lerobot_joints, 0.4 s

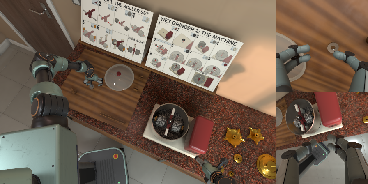R joints 51 -12 55 18 -100 61, 650 -26 383, 3 44 -90, 68 -67 -31, 25, tips 0 -22 145, 12 20 147, -12 21 147. L joints -47 60 71 86 -38 -38, 117 616 86, -1 -6 -100, -99 11 1, 48, tips 0 33 130, 12 -32 130, -12 -32 130. Torso joints 920. Base. Camera 341 10 1300, 7 38 -92, 99 -17 0
{"right_j1.pos": 51.0, "right_j2.pos": -11.7, "right_j3.pos": 54.8, "right_j4.pos": 18.4, "right_j5.pos": -99.9, "right_j6.pos": 60.8, "right_grip.pos": 20, "right_thumb_x.pos": 0.0, "right_thumb_y.pos": -21.5, "right_thumb_z.pos": 145.5, "right_index_x.pos": 11.5, "right_index_y.pos": 20.0, "right_index_z.pos": 146.9, "right_middle_x.pos": -11.5, "right_middle_y.pos": 20.6, "right_middle_z.pos": 146.8, "left_j1.pos": -47.4, "left_j2.pos": 59.8, "left_j3.pos": 71.0, "left_j4.pos": 86.1, "left_j5.pos": -38.4, "left_j6.pos": -37.9, "left_grip.pos": 38, "left_thumb_x.pos": 0.0, "left_thumb_y.pos": 33.1, "left_thumb_z.pos": 129.5, "left_index_x.pos": 11.5, "left_index_y.pos": -31.9, "left_index_z.pos": 130.4, "left_middle_x.pos": -11.5, "left_middle_y.pos": -32.0, "left_middle_z.pos": 130.5, "t1.pos": 919.7, "forward.pos": 0.0, "left.pos": 0.0, "turn_left.pos": 0.0}

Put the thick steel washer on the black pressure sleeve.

{"right_j1.pos": 51.1, "right_j2.pos": -11.7, "right_j3.pos": 54.6, "right_j4.pos": 18.4, "right_j5.pos": -99.8, "right_j6.pos": 60.8, "right_grip.pos": 19, "right_thumb_x.pos": 0.0, "right_thumb_y.pos": -20.8, "right_thumb_z.pos": 145.5, "right_index_x.pos": 11.5, "right_index_y.pos": 19.8, "right_index_z.pos": 146.9, "right_middle_x.pos": -11.5, "right_middle_y.pos": 20.5, "right_middle_z.pos": 146.9, "left_j1.pos": -50.7, "left_j2.pos": 58.2, "left_j3.pos": 67.2, "left_j4.pos": 89.1, "left_j5.pos": -32.5, "left_j6.pos": -39.4, "left_grip.pos": 38, "left_thumb_x.pos": 0.0, "left_thumb_y.pos": 33.1, "left_thumb_z.pos": 129.2, "left_index_x.pos": 11.5, "left_index_y.pos": -32.4, "left_index_z.pos": 130.6, "left_middle_x.pos": -11.5, "left_middle_y.pos": -32.0, "left_middle_z.pos": 130.2, "t1.pos": 919.7, "forward.pos": 0.0, "left.pos": 0.0, "turn_left.pos": 0.0}
